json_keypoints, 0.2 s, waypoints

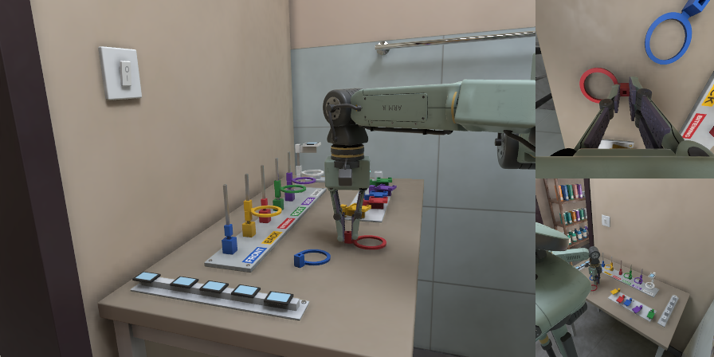R 553 185 34, 0 0 -100, 98 19 0, 13. Base. Camera 364 935 324, 42 -88 -22, -90 -42 -5
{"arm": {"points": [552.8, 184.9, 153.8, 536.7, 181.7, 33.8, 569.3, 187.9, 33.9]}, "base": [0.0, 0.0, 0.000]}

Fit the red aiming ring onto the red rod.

{"arm": {"points": [563.0, 181.4, 178.3, 553.4, 179.6, 58.3, 573.2, 183.3, 58.3]}}
